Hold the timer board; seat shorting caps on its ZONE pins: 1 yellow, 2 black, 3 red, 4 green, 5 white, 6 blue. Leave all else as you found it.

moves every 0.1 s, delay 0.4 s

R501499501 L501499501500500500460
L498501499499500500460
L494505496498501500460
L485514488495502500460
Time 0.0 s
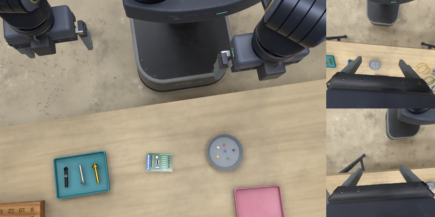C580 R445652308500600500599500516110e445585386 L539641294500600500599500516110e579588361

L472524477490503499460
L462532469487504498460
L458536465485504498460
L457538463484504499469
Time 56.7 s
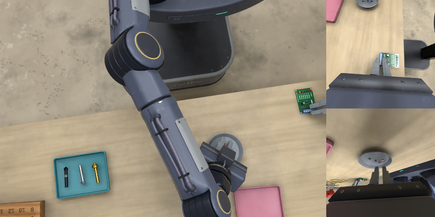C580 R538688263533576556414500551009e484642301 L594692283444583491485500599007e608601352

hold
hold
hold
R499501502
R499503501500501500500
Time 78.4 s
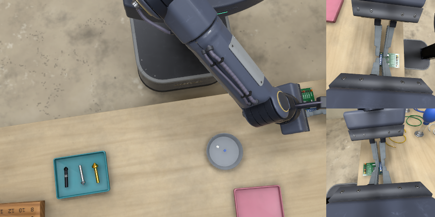C580 R591689283570571510514500401010e497609321 L594692283444583492485500599007e608602352

hold
hold
hold
hold
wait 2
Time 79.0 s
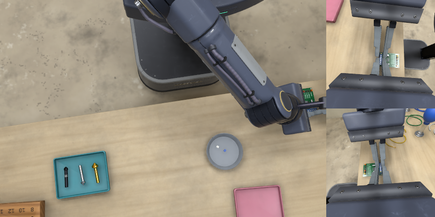C580 R591689283570571510514500401010e497609321 L594692283444583492485500599007e608602352

hold
R499498502
R499496504
R498496512
R497497522
R499499527
R503500528
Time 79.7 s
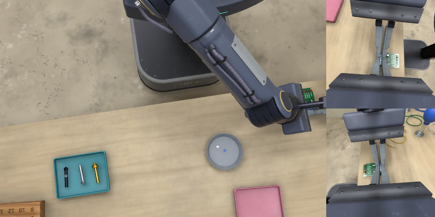C580 R591689283570571510514500401004e497609322 L594692283444583492485500599007e608602352

R505501519
R505500509
R503500503
R501500501
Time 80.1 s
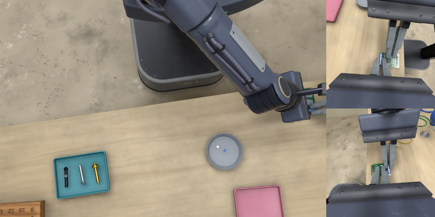C580 R591688292570571510514500401004e495604326 L594692283444583491485500599007e608602352

R499501501
R499502501
R499502500
R499501500
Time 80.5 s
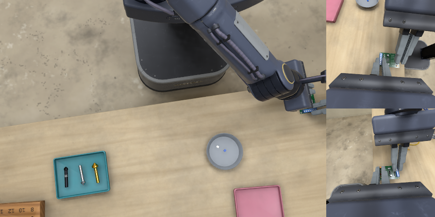C580 R593689296570571510514500401004e497604326 L594692283444583492485500599007e608602352

R499501501
R499501501
hold
hold
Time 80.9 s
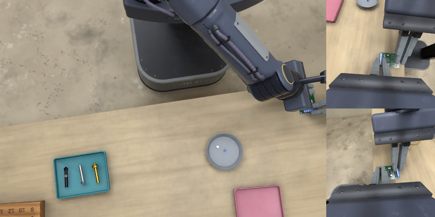C580 R593690296570571510514500401004e497605326 L594692283444583491485500599007e608602352

R499500501
R499498501
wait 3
R499500501
hold
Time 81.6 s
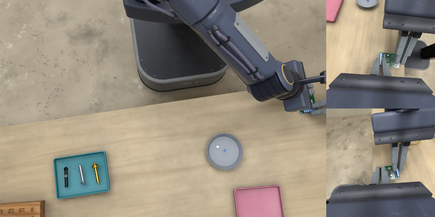C580 R593689296570571510514500401004e497605326 L594692283444583492485500599007e608602352

R499501501
hold
R499501501
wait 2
R499501501500500500504
R499502501
R499503501
R499503501
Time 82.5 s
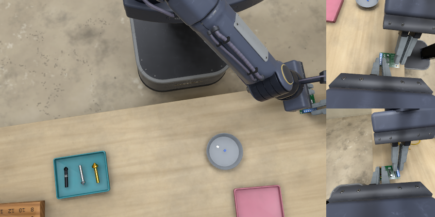C580 R593690296570571510514500401004e496605326 L594692283444583491485500599007e608602352

R499503501
hold
hold
R499501501
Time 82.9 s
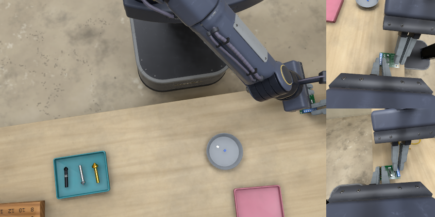C580 R593691296570571510514500401004e496605325 L594692283444583491485500599007e608602352

hold
hold
R499499501
hold
hold
hold
R499499501500500500510
R499499501500500500505
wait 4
R499498500
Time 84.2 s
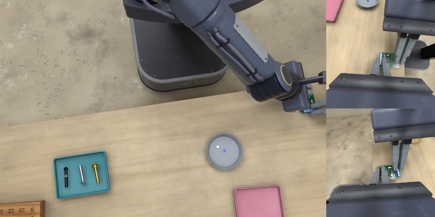C580 R593691296570571510514500401004e497605325 L594692283444583492485500599007e608602352

R499493500
R497488499499501501500
R491485496499503505500
R480486490499507512500
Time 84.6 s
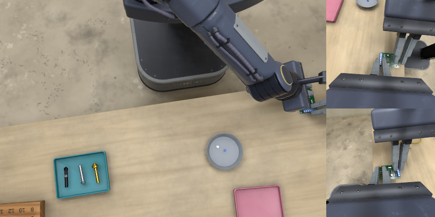C580 R593691296570571510514500401009e497605325 L594692283444583492485500599007e608602352

R465492481499511522500
R452497473500513530500
R443499468501514535500
R440499467502515536500
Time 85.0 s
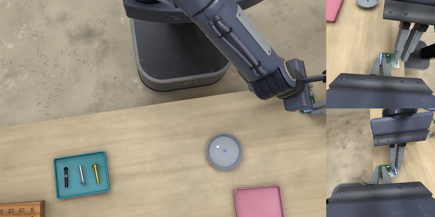C580 R588686294564577506508500400009e498600332 L594692283444583492485500599007e608602352

R439499466504515537500
R439500466507515537500
R441501467509515535500
R445502470509514532500
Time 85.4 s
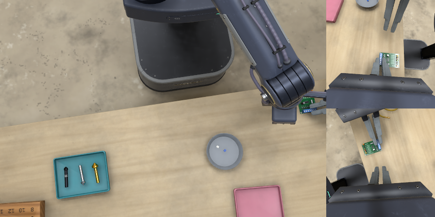C580 R566685280521598498487501401009e509599340 L594692283444583492485500599007e608602352

R454507476509513527500
R467511484508510519500
R480511492505506511500
R492508498502502504500
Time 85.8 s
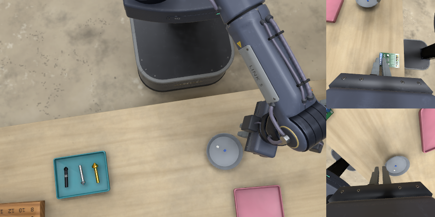C580 R541684266470595511465500406009e520619327 L594692283444583492485500599007e608602352

R497504501
hold
hold
R499501501500500500500
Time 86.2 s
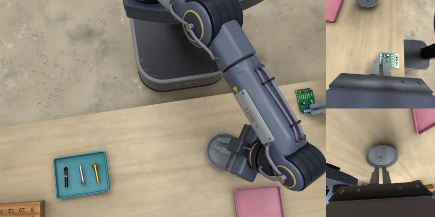C580 R532688261455587521456500410009e521635317 L594692283444583491485500599007e608601352

R499502500
R499504500
R498505501
R498505501
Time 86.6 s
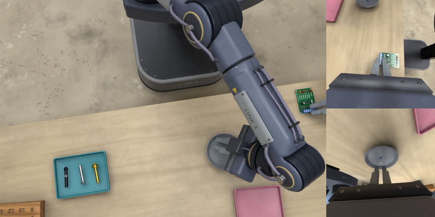C580 R532689261455587522456500410009e521636317 L594692283444583491485500599007e608601352

R498505500
R498504500
hold
R499500501
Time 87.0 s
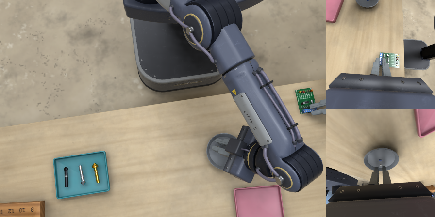C580 R532691260455587522456500410009e521637317 L594692283444583491485500599007e608601352

R499500501500500500491
hold
hold
hold
hold
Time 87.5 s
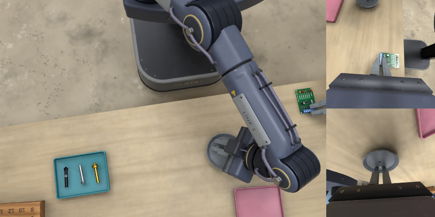C580 R532692260455587522456500410009e521637317 L594692283444583491485500599007e608601352

hold
R499494501
R499488502
R503483504498498497500
R510480505496495492500
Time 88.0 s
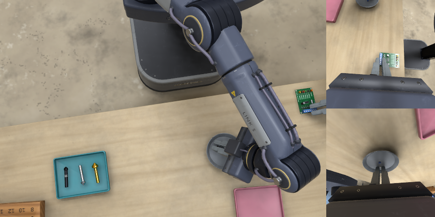C580 R532693260455586522456500410004e521637317 L594692283444583491485500599007e608601352

R523486509494492484500
R533495514492489477500
R543498518490487471500
R553498522489485463500
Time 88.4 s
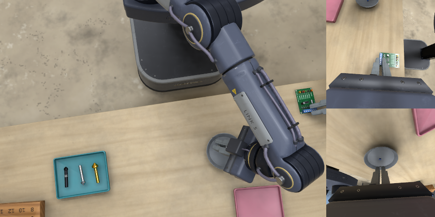C580 R533687261457588519458500409004e521630320 L594692283444583492485500599007e608601352

R558499524491485458500
R559499524494485457500
R558499523496484458500
R556500522499484459500
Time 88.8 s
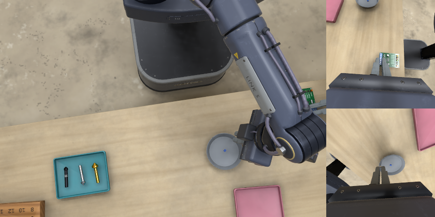C580 R550685267492600502475500403004e514607334 L594692283444583491485500599007e608602352

R546503518501486465500
R531509511501489475500
R516513506501494486500
R506514503501497493500
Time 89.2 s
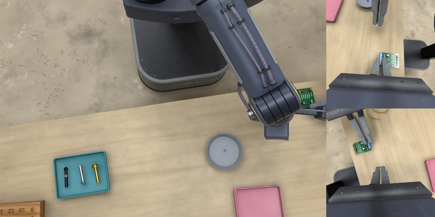C580 R576685278552586500500500400004e498602330 L594692283444583492485500599007e608602352

R500510501
R499506500
R499503500
R499502500
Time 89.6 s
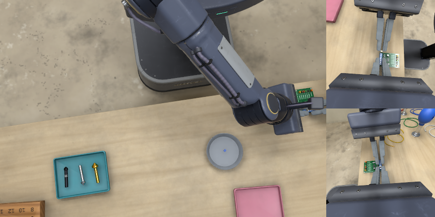C580 R588690283576565511514500401004e492611318 L594692283444583492485500599007e608602352

hold
hold
R499500500500500500509
R499499500500500500510
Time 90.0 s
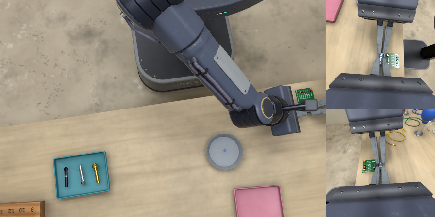C580 R588692283576564511514500401004e492612317 L594692283444583492485500599007e608602352

R499499501500500500506
R499499501
hold
hold
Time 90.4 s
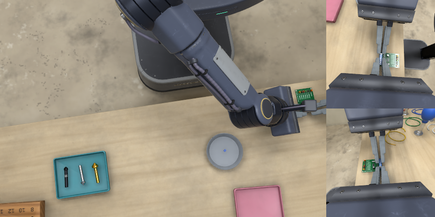C580 R588692282576564511514500401004e491612317 L594692283444583491485500599007e608602352

hold
hold
hold
R500497501500500501500
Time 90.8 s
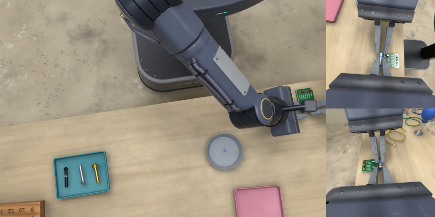C580 R588692282576564511514500401010e491612317 L594692283444583491485500599007e608602352

R502495501500500503500
R504493502499500504500
R506492502499500505500
R505493502499500505500
R502497501
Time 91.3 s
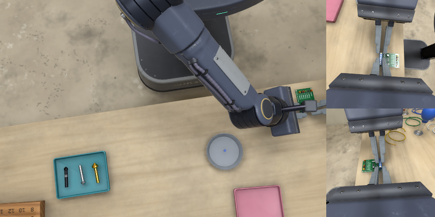C580 R588692282575565511514501401010e493611318 L594692283444583492485500599007e608602352

hold
R500499501500500501500
R500499501500500501490
hold
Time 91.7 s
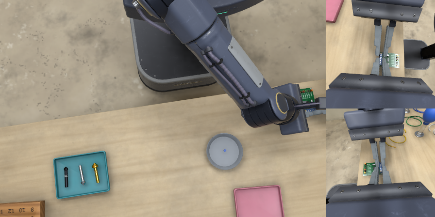C580 R591689283570570510514500401010e497609322 L594692283444583491485500599007e608602352

hold
hold
hold
hold
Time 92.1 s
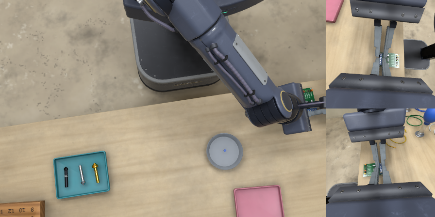C580 R591689283570571510514500401010e498609322 L594692283444583491485500599007e608602352

R499498501
R499496503
R498496511
R497498519
R498498525
R501499527
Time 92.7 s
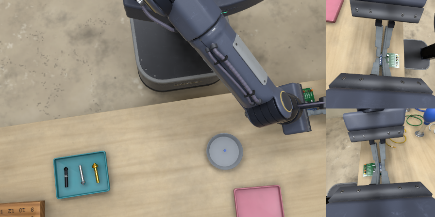C580 R591689283570571510514500401004e498609323 L594692283444583492485500599007e608602352

R506500522
R510500513
R508500506
R504500502
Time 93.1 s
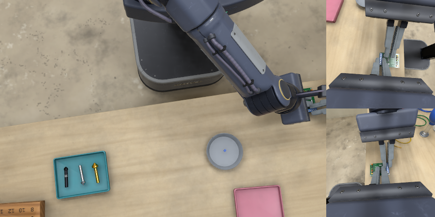C580 R590688291570571510514500401004e496604326 L594692283444583491485500599007e608602352

hold
R499501501
hold
R499502501
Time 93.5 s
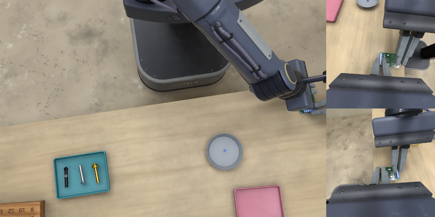C580 R594689296570571510514500401004e498604327 L594692283444583491485500599007e608602352

R499502501
R499502500
hold
R499501500
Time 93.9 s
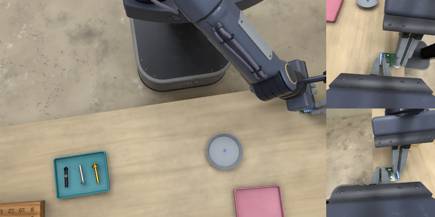C580 R594689296570571510514500401004e498604327 L594692283444583492485500599007e608602352

hold
hold
hold
R499501500499500500504
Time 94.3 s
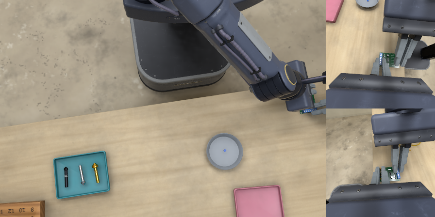C580 R594690296570571510514501401004e498605327 L594692283444583491485500599007e608602352

hold
R499502501
R499503501
hold
R499503500
hold
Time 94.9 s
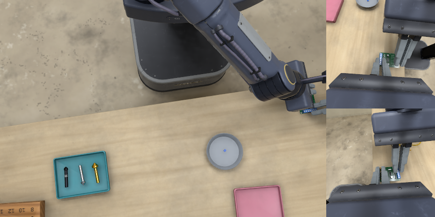C580 R594690296570571510514500401004e498605326 L594692283444583491485500599007e608602352

hold
R499501500500501500500
hold
hold
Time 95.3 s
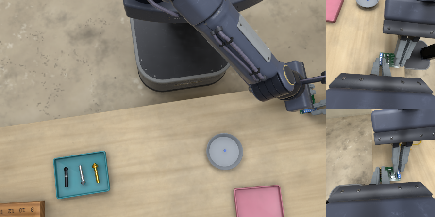C580 R594691296570571510514500401004e498605326 L594692283444583491485500599007e608602352

R499499501500500500500
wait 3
R499499501500500500510
R499499501500500500505
hold
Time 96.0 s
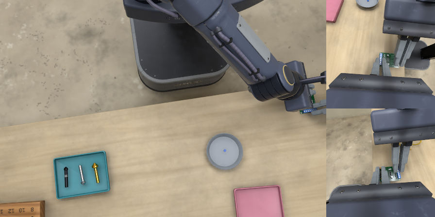C580 R594691296570571510513500401004e498605326 L594692283444583491485500599007e608602352

hold
R499497500
R499493500
R497489499499499502500
R493485496499496506500
R483485490498492512500
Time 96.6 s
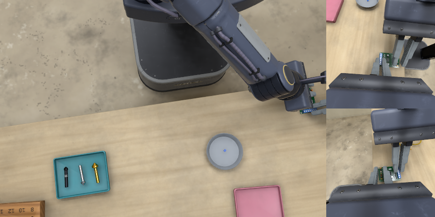C580 R594691296570571510513500401009e498605326 L594692283444583491485500599007e608602352

R468491479495487522500
R455498470491484531500
R448501466487483536500
R444500463484483539500
